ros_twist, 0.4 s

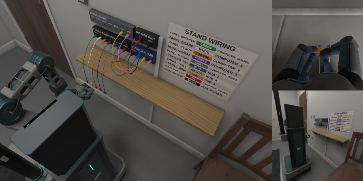R 232 -412 595, 0 -74 -67, 71 -48 52, 17, tips 0 -13 157, 21 0 125, 0 22 158, -22 0 158. Base. Camera -528 68 1693, 35 -50 -80, -82 -57 0

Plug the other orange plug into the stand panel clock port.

twist: {linear: {x: 0.016, y: -0.080, z: -0.001}, angular: {x: 0.46, y: 0.00, z: 0.05}}
gripper: {position: 0.017}
thumb: {thumb_x: 0.000, thumb_y: 0.000, thumb_z: 0.000}
index: {index_x: 0.000, index_y: 0.000, index_z: 0.000}
middle: {middle_x: 0.000, middle_y: 0.000, middle_z: 0.000}
ring: {ring_x: 0.000, ring_y: 0.000, ring_z: 0.000}
cmd_vel: {linear: {x: 0.000, y: 0.000}, angular: {z: 0.000}}
